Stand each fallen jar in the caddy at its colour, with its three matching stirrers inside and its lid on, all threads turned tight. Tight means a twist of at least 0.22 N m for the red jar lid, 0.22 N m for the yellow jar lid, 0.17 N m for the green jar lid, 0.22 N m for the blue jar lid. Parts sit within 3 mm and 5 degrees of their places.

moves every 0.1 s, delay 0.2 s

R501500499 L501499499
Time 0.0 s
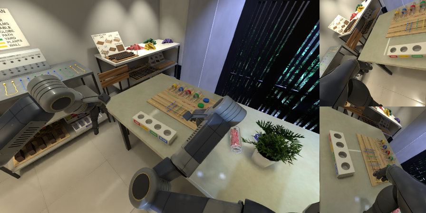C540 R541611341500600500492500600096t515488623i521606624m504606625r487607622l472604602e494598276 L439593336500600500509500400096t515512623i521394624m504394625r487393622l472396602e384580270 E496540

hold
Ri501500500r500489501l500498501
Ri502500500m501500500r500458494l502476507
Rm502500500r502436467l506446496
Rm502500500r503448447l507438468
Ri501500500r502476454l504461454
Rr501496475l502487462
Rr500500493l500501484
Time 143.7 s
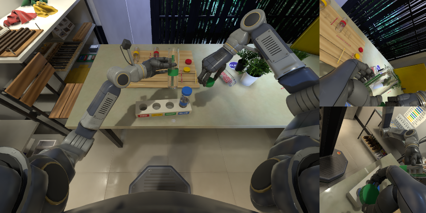C558 R554603348500600500410500457044t516513625i524571626m506572626r490543556l478542551e605569296 L513587359600501506506460409041t515482624i521426626m504426625r488425622l473429609e422618278 E500557

hold
hold
Lm501512497r500506498l499501500
hold
hold
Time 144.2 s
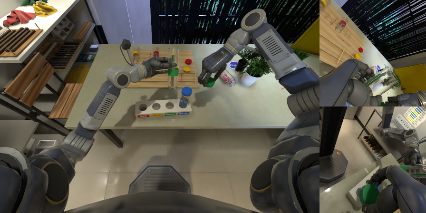C558 R554603348500600500410500457044t516513625i524571626m506572626r490543556l478542551e606569295 L513587359600501506506460409041t515482624i521426626m504426625r487425621l473429609e422618278 E500557

Ll500502500
L499504498
L499521497501500500500
L499539496
L499549496501500500500e507516472
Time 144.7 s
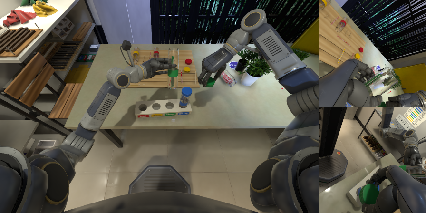C558 R554603348500600500410500457044t516513625i524571626m506572626r490543556l478542551e606569295 L513591358600501506506460408041t515482624i521426626m505426626r487425621l473429610e423620275 E500557

L499551496502499500500e506513473
L498547497
Rt501529494 L499541498
L499534499
L499525499500500501500
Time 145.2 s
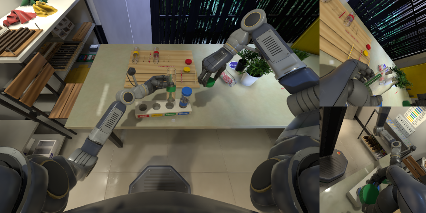C558 R554603348500600500410500457044t516513625i524571626m506572626r490543556l478542551e606569295 L513617357600501507507462408041t515482624i520426626m505426626r487425621l473429610e427627261 E500557

L499513499
hold
hold
L500498498
hold
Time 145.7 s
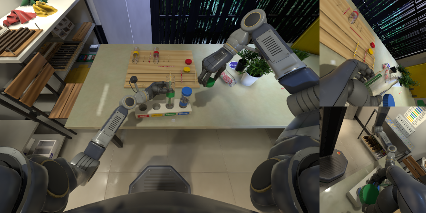C558 R554603348500600500410500457044t516513625i524571626m506572626r490543556l478542551e606569295 L512625357600501507507462408041t515482624i520426626m505426626r487425621l473429610e429628259 E500557

R497499499500499501500 L500502499
R489500501498495502500 L500509499
R480500502497491504500 L499514499500500499500
R474501503496489505500 L498511501501500499500
R473501503496489505500 L499506502503500500500
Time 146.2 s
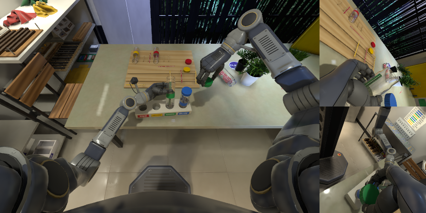C558 R549603349496600498413495450044t516513625i524571626m506572626r490543556l478542551e601570299 L513628357600501507507462408041t515482624i520426626m505426626r487425621l473429610e429628259 E500557

R474500503497489505500 L499503499507500501500
R477500502497490505500 L499501495511500501500
R479500501497491504500e477496515 L500501489516500501500
R482500501497492504500e479495513 L500502484520500501500
R485500502498493503500 L500506480522500501500
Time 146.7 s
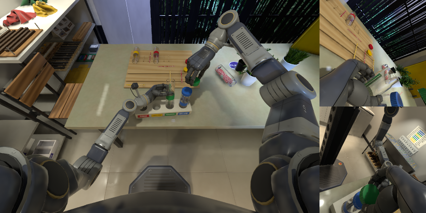C558 R536604350488599489426484435044t516513625i524571626m506572626r490543556l478542551e589570308 L513630355600501506506478403041t517482624i520426626m505426626r487426621l473430610e433630254 E500557

R488501501499495502500 L501507480520500501500t499461486r501504500
R493500500500497501500 L500504488512499501500
hold
hold
L500499499
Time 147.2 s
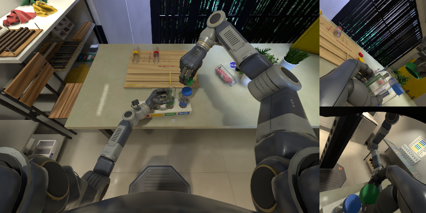C558 R531604351486598485432480429044t516513625i524571626m506572626r490543556l478542551e583569311 L513633349600501508508504400041t516482624i520426626m505426626r488426621l473430610e441632244 E500557

hold
R495501499498500502500 L500500499
R482506500495500505500 L499506498501501500500t499462486m500511496r500505499l501501499
R470511502492500507500e472504509 L499511498
R469515502492500508500e470505509 L499511498
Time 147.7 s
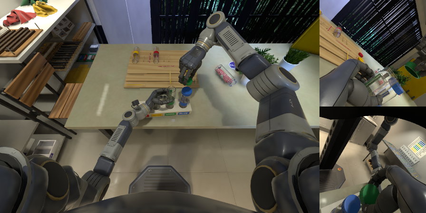C558 R527605351482597482433475430044t516513625i524571626m506572626r490543556l478542551e579570312 L513634349600501507507504400041t516482624i520426626m505426626r488426622l473430609e441632245 E500557

R476519501494500506500e474507505 L499508498
R487521499497500503500e483507502
R496520498 L500501499
R500516498
R500511499
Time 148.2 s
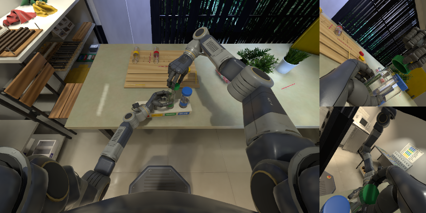C558 R517614351474593473436462433044t516513625i524571626m506572626r490543556l478542551e569573315 L513637348600500506506505400041t516481624i520426626m504426625r487426622l473430609e441632245 E500557

R499505498
R497501496
R495499494
R494499493500501501500
R494499492 Lt498462486i500520495r501506499l499501500
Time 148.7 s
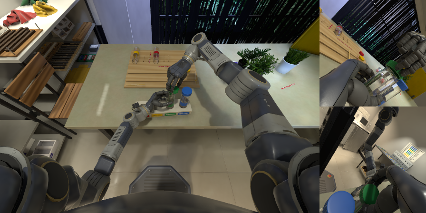C558 R516619350474593473436463433044t516513625i524571626m506572626r490543556l478542551e569576314 L513637348600500506506505400041t516481624i520426626m504426625r487426622l473430609e441632245 E500557

R494499492502500499500
R494500493506500494500
R495502494509500490500t501533493i498484496m500484494
R495503495511500489500t501538491i498483495m500483493
R496503495512500489500t502541488i497481494m499481492e510491500
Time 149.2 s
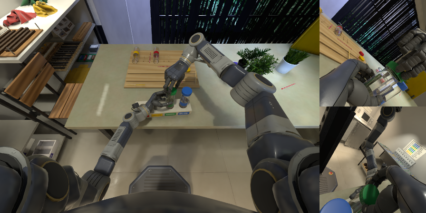C558 R513619348481596481433473431044t516512624i524570625m506571625r490543556l478542551e574577313 L513637348600500506506505400041t515482624i521426625m504426625r488426621l473430609e441632245 E500557

R496503495511499489500t502542488e507489500
R497504496509500490500t503542488
R499503499506500494500
R501502500
hold
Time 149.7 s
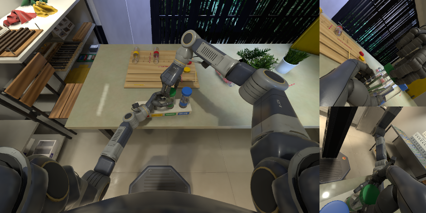C558 R513621347500600499430499428043t515512624i523570625m505571625r490543556l478542551e578573312 L513638348600500507507505400041t516482624i521426625m504426625r488426621l473430609e441632245 E500557

R500501499500500500500
hold
hold
R500501500500522500500t502538490i498482495m500482493
R499502501500545500500t501534492i498484495m501485494e539511479
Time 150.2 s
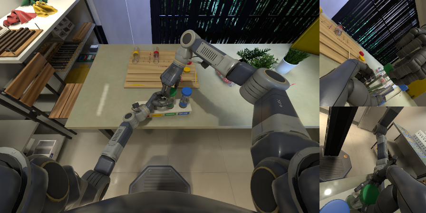C558 R513621347500600500430500428043t515512624i523570625m505571625r490543556l478542551e578573312 L513638348600500507507505400041t516482624i521426625m504426625r488426621l473430609e441632245 E500557

R500502501500553500500t501530494i498486496m501486495
R501501501500553500500t501528495i498487497m500487496
R500501501500550501500t503526495i498488497m500488496e532498477 Lm500511497l501502500
R500501501500547501500t503525496i498489497
R501501501500544500500t503524496
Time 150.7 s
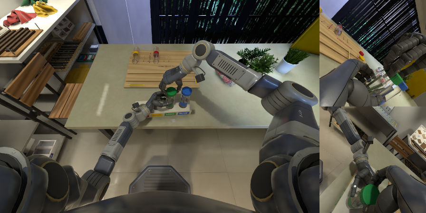C558 R512621348500600500401500511044t514512624i524570625m506572625r490543556l478542551e598575300 L513637348600501506506505400041t516482624i521426625m504426625r488426622l473430609e441632245 E500557

R501501500500541500500t503523497m500488497e508495494
R501502500500540500500m499489497
R501502500500540499500t503522497i498490498
R501502500500541499500
R502502500500544499500t504522497
